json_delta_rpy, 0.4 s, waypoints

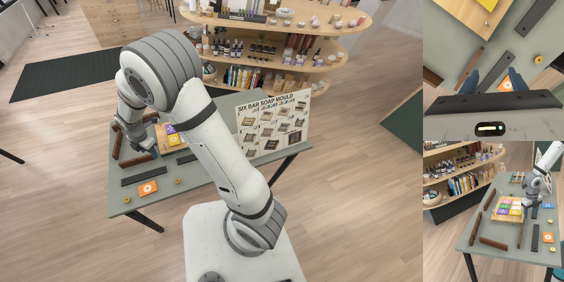R 433 349 945, 1 0 -100, -63 -77 0, 62. Base. Camera -4 137 1563, 59 -11 -80, -18 -98 0

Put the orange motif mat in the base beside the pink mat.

{"arm": {"position": {"x": -98.3, "y": 35.7, "z": -29.3}, "rotation": {"roll": 0.2, "pitch": 0.3, "yaw": -31.2}}}
